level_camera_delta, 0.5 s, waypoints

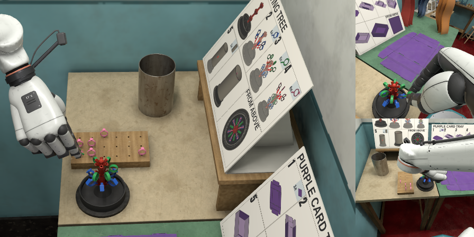R -177 995 921, 36 93 9, 30 -2 -95, 0, tips 21 58 177, 23 76 179, 9 64 89, -15 61 80, -31 59 72. Base. Camera 1157, 4 69 72, 100 -6 0

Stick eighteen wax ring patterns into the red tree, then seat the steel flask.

R496511489505522497500t501509497i501491497m500500500r500500500l501499501 B500500500
